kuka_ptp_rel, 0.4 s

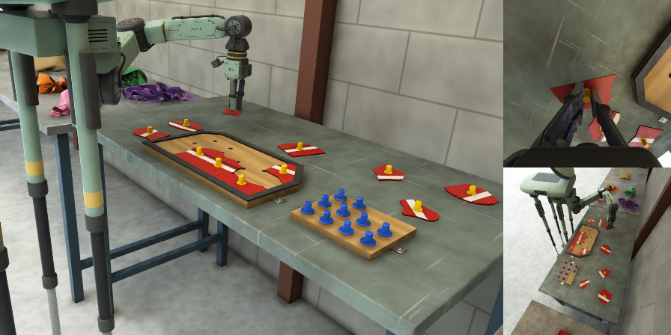R joints -42 103 77 111 -107 -98 1, 654 -116 86, 0 1 -100, -95 -30 -1, 11. Torso joints 619. Base. Camera -447 -1044 446, 74 56 -37, 62 -78 6

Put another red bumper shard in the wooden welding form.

PTP_REL {A1 2.86, A2 3.50, A3 -0.02, A4 6.99, A5 -4.15, A6 3.93, A7 -26.55}
GRIP(0.0)
SET_torso({t1 0.9})
